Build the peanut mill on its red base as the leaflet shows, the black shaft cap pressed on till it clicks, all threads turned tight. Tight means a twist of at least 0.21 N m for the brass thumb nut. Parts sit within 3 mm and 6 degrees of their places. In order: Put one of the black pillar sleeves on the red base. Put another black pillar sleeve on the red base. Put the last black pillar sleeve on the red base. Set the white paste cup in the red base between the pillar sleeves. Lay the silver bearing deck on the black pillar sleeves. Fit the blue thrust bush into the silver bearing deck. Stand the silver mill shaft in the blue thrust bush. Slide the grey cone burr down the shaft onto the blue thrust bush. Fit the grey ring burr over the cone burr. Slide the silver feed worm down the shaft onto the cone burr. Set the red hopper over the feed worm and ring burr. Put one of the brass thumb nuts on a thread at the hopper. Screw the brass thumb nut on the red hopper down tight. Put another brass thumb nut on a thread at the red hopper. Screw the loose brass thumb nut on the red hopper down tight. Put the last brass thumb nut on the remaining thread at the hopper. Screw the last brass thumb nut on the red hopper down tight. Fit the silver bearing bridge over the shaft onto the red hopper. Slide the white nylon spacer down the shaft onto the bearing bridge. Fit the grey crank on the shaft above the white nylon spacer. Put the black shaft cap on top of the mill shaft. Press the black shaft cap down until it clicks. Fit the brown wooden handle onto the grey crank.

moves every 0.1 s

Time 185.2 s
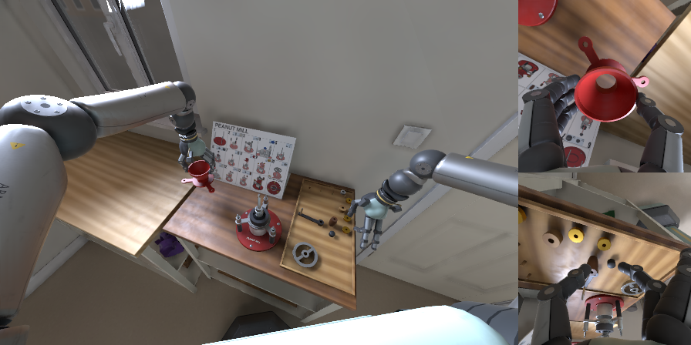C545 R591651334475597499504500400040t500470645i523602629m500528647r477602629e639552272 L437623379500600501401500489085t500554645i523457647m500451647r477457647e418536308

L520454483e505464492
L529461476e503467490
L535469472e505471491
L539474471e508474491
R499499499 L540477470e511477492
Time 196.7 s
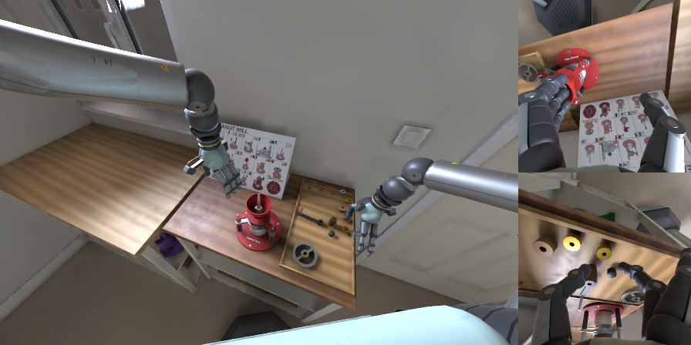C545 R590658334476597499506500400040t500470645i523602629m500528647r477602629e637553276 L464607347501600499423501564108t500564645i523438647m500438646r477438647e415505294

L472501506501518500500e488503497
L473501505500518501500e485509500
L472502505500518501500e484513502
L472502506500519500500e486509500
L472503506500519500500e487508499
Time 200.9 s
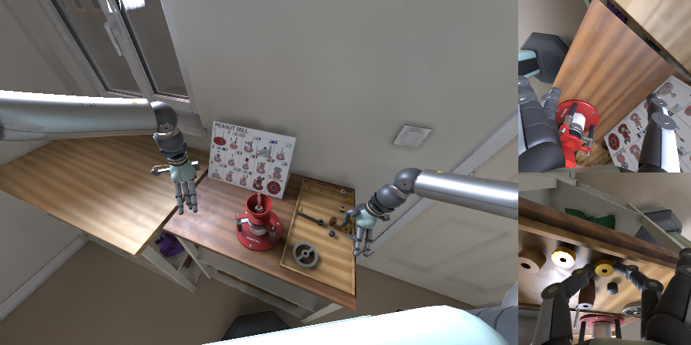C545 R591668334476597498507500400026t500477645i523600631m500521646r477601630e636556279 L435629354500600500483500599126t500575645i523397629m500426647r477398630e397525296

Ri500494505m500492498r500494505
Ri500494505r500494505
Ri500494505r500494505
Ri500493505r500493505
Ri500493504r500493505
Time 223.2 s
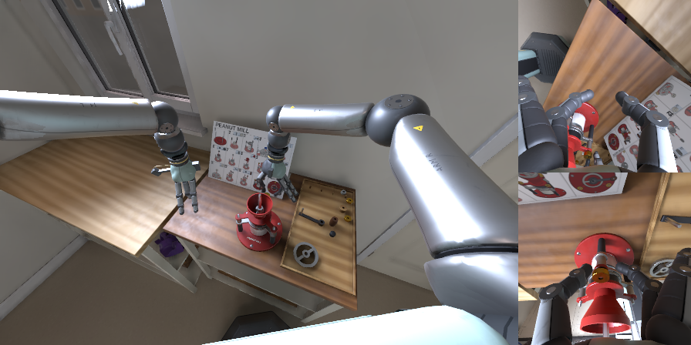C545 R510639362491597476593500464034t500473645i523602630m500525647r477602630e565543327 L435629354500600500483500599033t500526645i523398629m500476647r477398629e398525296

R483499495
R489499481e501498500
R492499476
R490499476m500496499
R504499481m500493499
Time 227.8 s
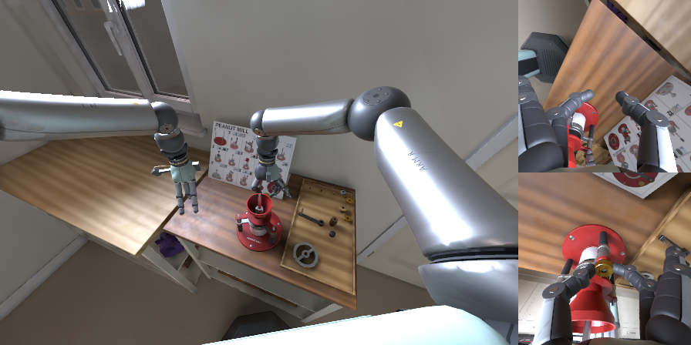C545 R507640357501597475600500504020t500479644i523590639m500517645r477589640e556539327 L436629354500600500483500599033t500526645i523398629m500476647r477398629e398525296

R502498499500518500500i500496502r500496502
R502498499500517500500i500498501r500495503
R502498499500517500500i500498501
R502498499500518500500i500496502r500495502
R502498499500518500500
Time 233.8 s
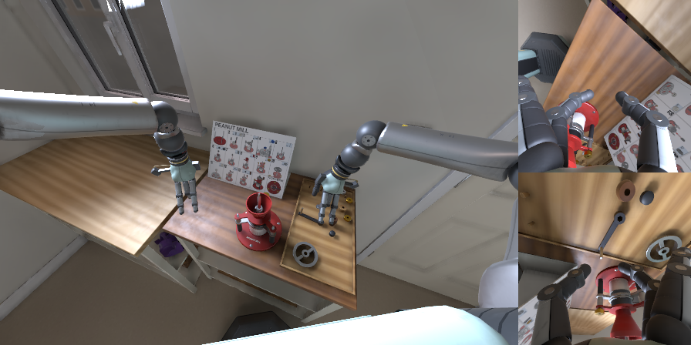C545 R559640351475597500502500400040t500470645i523598633m500528646r477602629e622550299 L435628354500600500483500599033t500526645i523398629m500476647r477398629e398524296

R542510494500517500500i500504496e520506473
R542510494500518500500e519505473
R542510494500518500500
R543510493500518500500
R543512493500518499500i500504496
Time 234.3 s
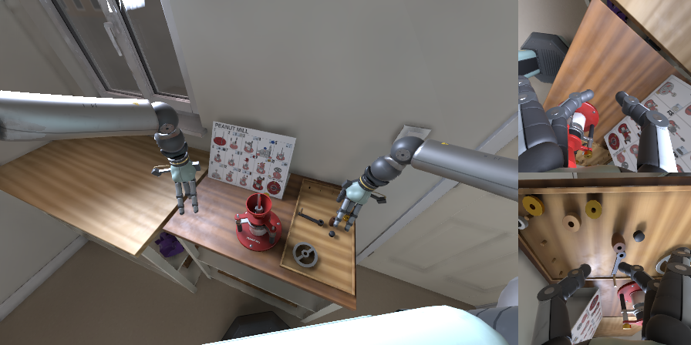C545 R583647348476597508468500405040t500470645i523598633m500528646r477602629e634554283 L435629354500600500483500599033t500526645i523398629m500476647r477398629e398525296

R541514494500517499500
R533518495501514500500
R524520496501511500500
R512516497i500504496
R503511498
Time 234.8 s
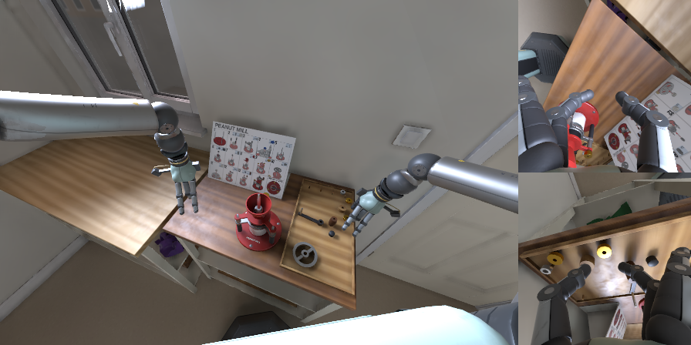C545 R597657347478597512450500413040t500470645i523597634m500528646r477602629e638557274 L435629354500600500483500599033t500526645i523398629m500476647r477398629e397525297

R499505500
hold
R499499498
R499499498i500504497
hold
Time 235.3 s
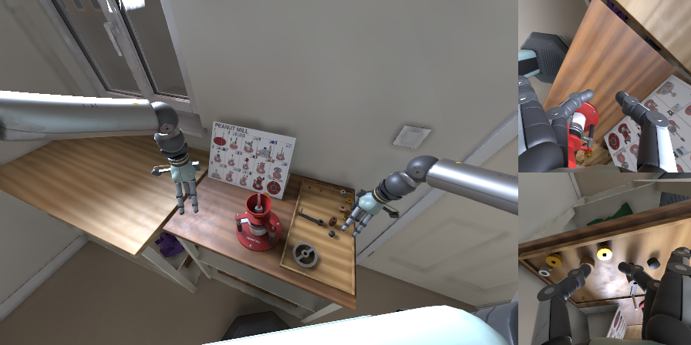C545 R597658347479597512450500413040t500470645i523598633m500528646r477602629e638557275 L435629354500600500483500599033t500526645i523398629m500476647r477398629e398525297

hold
Ri500504496
hold
R498498499i500504497
hold
hold
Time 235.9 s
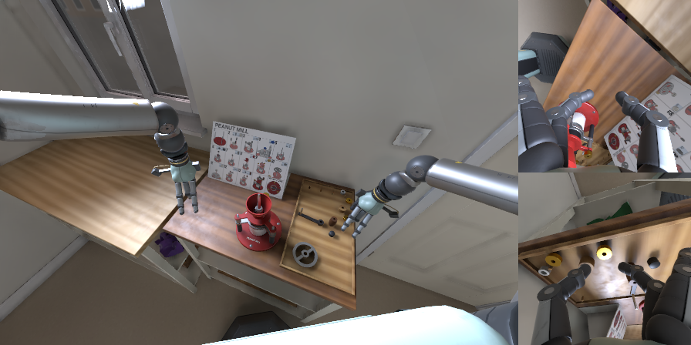C545 R596658347479597512450500413040t500470645i523602630m500528646r477602629e637557275 L435629354500600500483500599033t500526645i523398629m500476647r477398629e398525297

R499499499i500501499
hold
R499500499
R499505499
R499511498
R499516498
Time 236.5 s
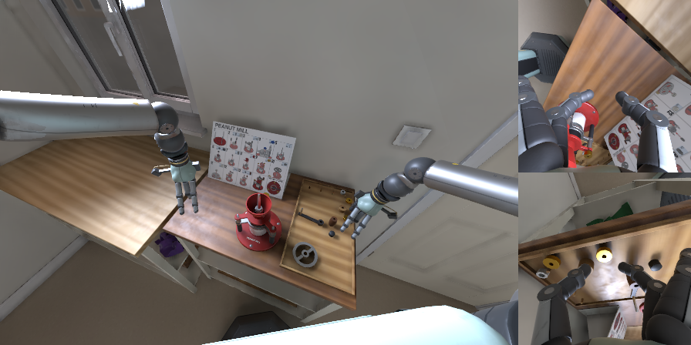C545 R596661347479597512450500413040t500470645i523602629m500528646r477602629e637558276 L435629354500600500483500599033t500526645i523398629m500476647r477398629e398525297

R499519499
R499516499
R499510499
R499504499
hold
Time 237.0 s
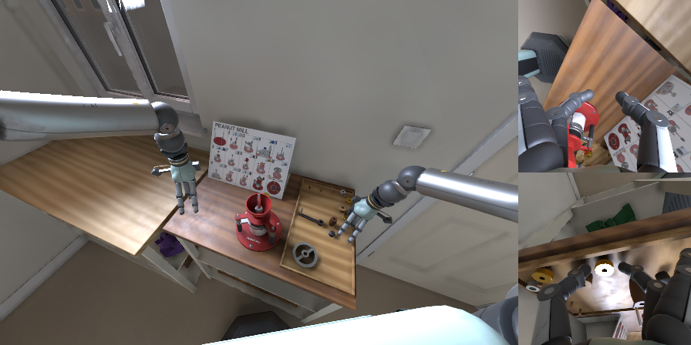C545 R596668347479597512450500413040t500470645i523602629m500528646r477602629e636560278 L435629354500600500483500599033t500526645i523398629m500476647r477398629e398525296

hold
Rt500502500m500499501
Rt500506500m500496501
Rt500509500m500492501
Rt500510500m500489500
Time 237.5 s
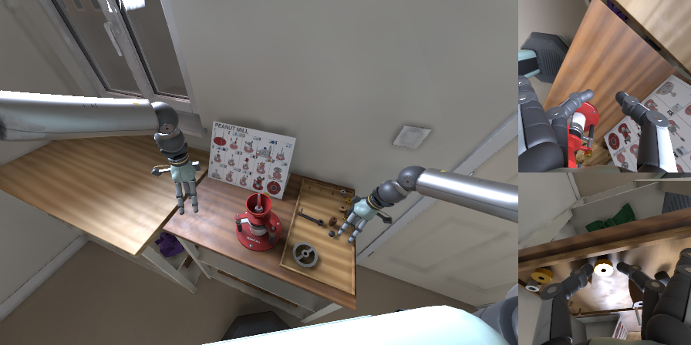C545 R596668347479597512451500413031t500475645i523602629m500525647r477602629e636560278 L435629354500600500483500599033t500526645i523398629m500476647r477398629e398525297

Rt500505500m500494500
Rt500505500m500494500
Rt500504498i500499501m500493497
Rt500509497i500495504m500485495r500497503
Rt500513495i500494505m500479492r500493506
Ri500494505m500481492r500492506
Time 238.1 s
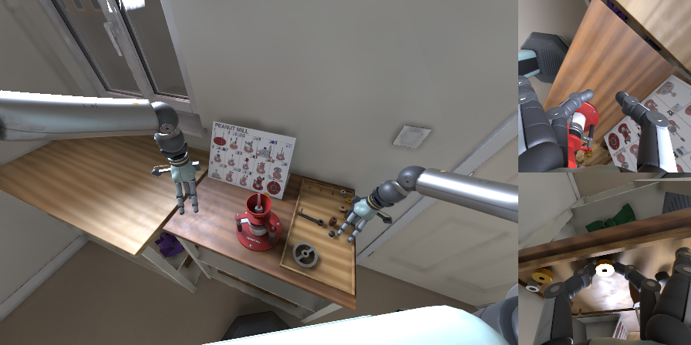C545 R596668347479597512450500413022t500479645i523598633m500519646r477599633e636560278 L435629354500600500483500599033t500526645i523398629m500476647r477398629e398525297

Rt500511496i500494505m500483494r500493506
Rt500507498i500494505m500489497r500494505
Rt500506498i500493505m500492497r500493504
R499498499r500495503
R499491499i500497502m500491497r500498501
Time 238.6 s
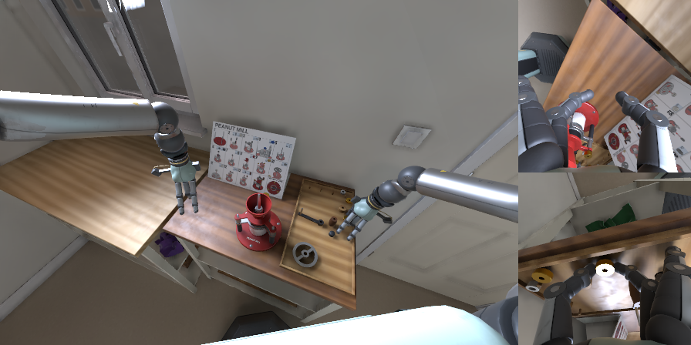C545 R596668347479597512451500413023t500479645i523589640m500520647r477586642e636560278 L435629354500600500483500599033t500526645i523398629m500476647r477398629e398525296

R498482498i500497502
R491469497500499500500
R482460494500498500500t500507498m500489497
R470462491500496500500t500508498m500487496r500504497e500490502
R459470488500495500500t500509497m500485495e497492509
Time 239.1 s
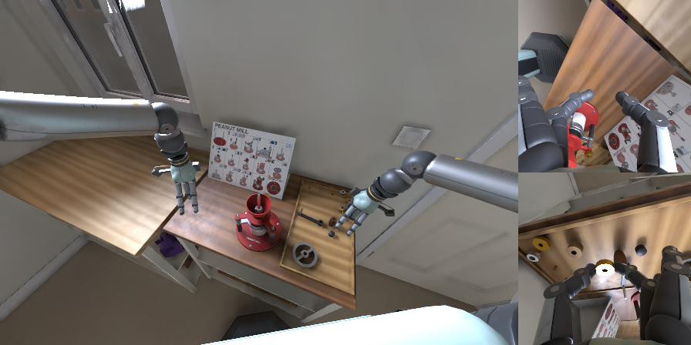C545 R586652344478597512454501411023t500479645i523587641m500520647r477585643e637557275 L435630354500600500483500599033t500526645i523398629m500476647r477398629e397525297

R453478486500495500500t500511496i500499500m500484494e495496514
R451483485500494500500t500512496m500482493r500504497e493497518
R450484485500494501500t500513495i500499501m500480492e491497522
R450485485500494501500i500496502e488496524
R451486485500494501500i500496502e485495527
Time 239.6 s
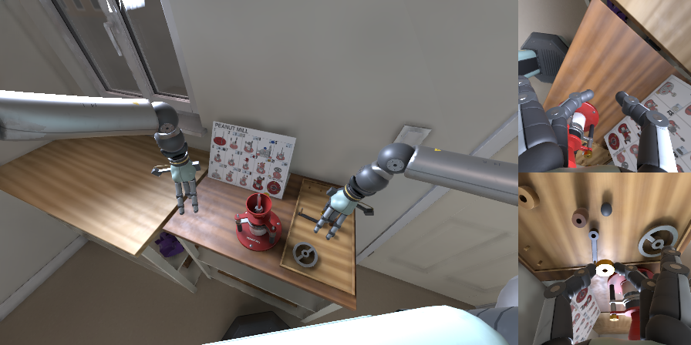C545 R560642337477597510464501407022t500480645i523584643m500520646r477584643e633554284 L435629354500600500483500599033t500526645i523398629m500476647r477398629e398525296

R451485485500494500500i500499500
R450485485499494500500i500499500
R450485485499494501500i500498501
R450485485500494501500e472493533
R451485485500494501500i500496502e469490533
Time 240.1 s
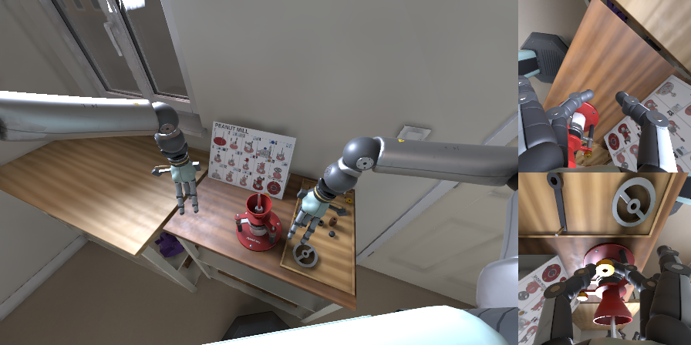C545 R533635329476597507475501403022t500480644i523581644m500520646r477584643e621550300 L435629354500600500483500599033t500526645i523398629m500476647r477398629e398525296

R452485484500494500500e466489533
R453487485500494500500
R458494487500495501500
R466500490500496501500
R482505493
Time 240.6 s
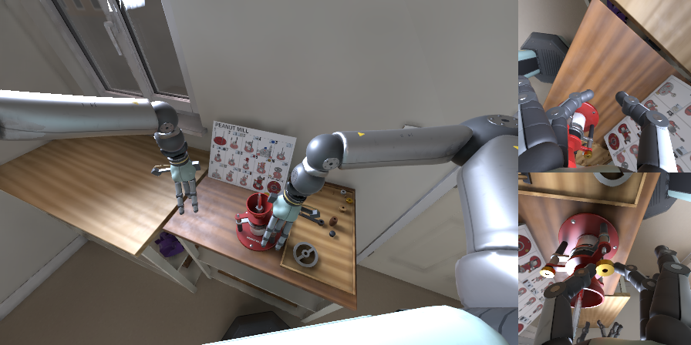C545 R512631323475597505484501401022t500480644i523579645m500520646r477584643e603547316 L436629354500600500483500599033t500526645i523398629m500476647r477398629e398525296

R495507497
R501505499t500509497i500499500m500486495r500505497
R501502499t500505498m500491497
hold
Ri500501499r500504497
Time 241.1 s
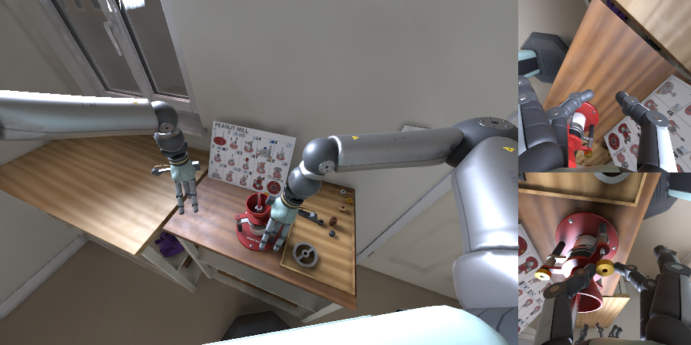C545 R511633323474596505483501401023t500479645i523578645m500520647r477588641e601548317 L435629354500600500483500599033t500526645i523398629m500476647r477398629e398525296

Ri500502499
hold
hold
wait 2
R503501499500500499500
R506504500
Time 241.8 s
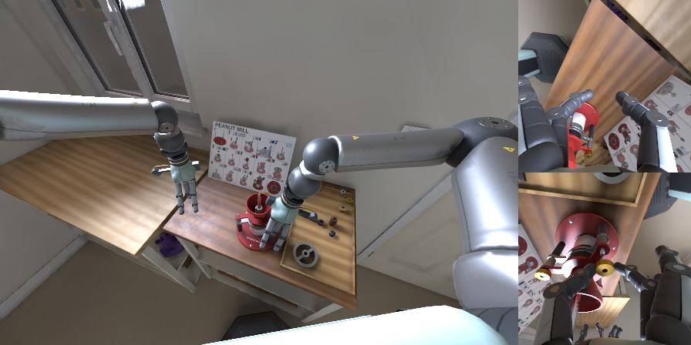C545 R512634323475597505484501401023t500479644i523579644m500520647r477585642e602548316 L435629354500600500483500599033t500526645i523398629m500476647r477398629e398525296

R505506500
R503507499
R501507499
R500506499
R500506499
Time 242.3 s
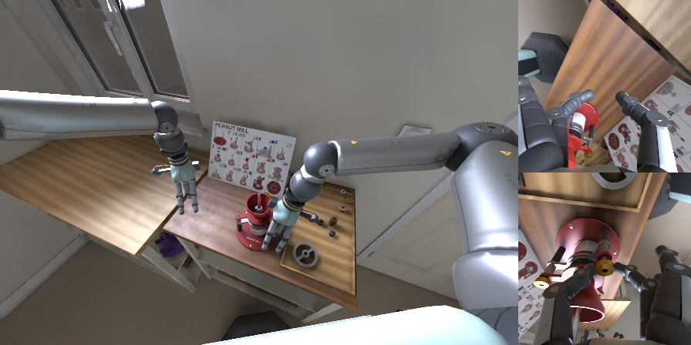C545 R513637323475597505484501401023t500479644i523579644m500520647r477585642e602551316 L435629354500600500483500599033t500526645i523398629m500476647r477398629e398525296

R500505499
hold
R501500499
hold
hold
R500500499500508500500t500508498m500488496
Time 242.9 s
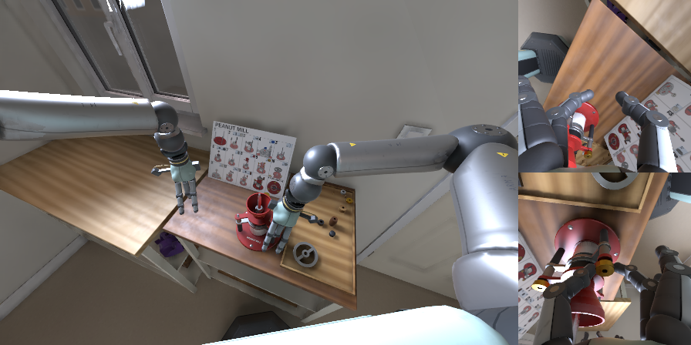C545 R513639323475597505482501402023t500479644i523579644m500520646r477585642e603552316 L435629354500600500483500599033t500526645i523398629m500476647r477398629e398525296

R500500498500516500500t500510497i500499500m500486495r500504497
R500500498500519500500t500511497i500499501m500484495e493498504
R500500498500519500500t500512496m500482493r500504498
R500500498500519500500t500513496i500499501m500480493
R500500498500519500500
